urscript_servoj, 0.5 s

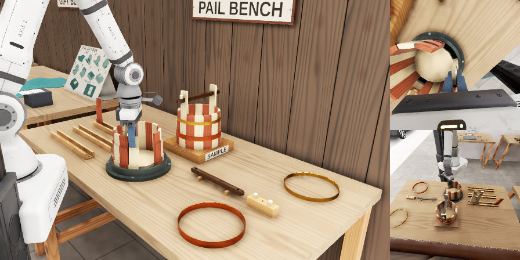R joints 58 19 135 -1 26 -137, 252 -311 124, 0 -1 -100, -98 18 0, 9. Torso joints 507. Base. Camera -790 -354 547, 93 -14 -35, -15 -99 1
servoj([1.0162, 0.3353, 2.3475, -0.0098, 0.4542, -2.3967])
rq_move(234)
set_torso([0.507])
set_base([0.000, 0.000, 0.0000])

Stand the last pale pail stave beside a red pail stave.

servoj([1.0157, 0.3379, 2.3505, -0.0114, 0.4475, -2.3947])
rq_move(195)
